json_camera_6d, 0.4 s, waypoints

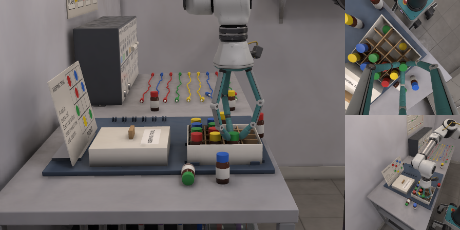R 132 40 1137, 3 97 25, 22 24 -94, 21, tips 0 -15 199, 15 9 199, -15 9 199. Base. Camera 403, -2 -97 -25
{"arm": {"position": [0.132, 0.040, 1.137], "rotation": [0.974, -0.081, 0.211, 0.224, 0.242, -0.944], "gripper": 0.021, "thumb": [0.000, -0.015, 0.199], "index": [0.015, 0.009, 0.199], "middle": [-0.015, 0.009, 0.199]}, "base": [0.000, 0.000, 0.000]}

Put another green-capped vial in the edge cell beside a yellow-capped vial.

{"arm": {"position": [0.129, 0.021, 1.136], "rotation": [0.972, -0.084, 0.219, 0.233, 0.240, -0.942], "gripper": 0.027, "thumb": [0.000, -0.019, 0.199], "index": [0.019, 0.011, 0.199], "middle": [-0.018, 0.011, 0.199]}, "base": [0.000, 0.000, 0.000]}
